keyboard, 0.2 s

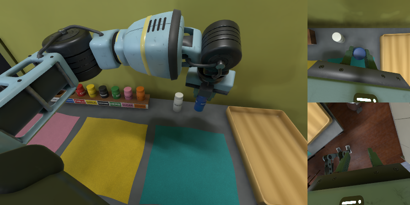R 490 266 -94, 0 100 0, 88 0 -48, 54. L 161 293 348, 16 91 39, 93 0 -38, 33. Base. Head 29 43. Camera 425, 0 68 73, 100 0 0

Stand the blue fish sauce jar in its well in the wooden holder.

L> a37 r6 s6 q2 x6
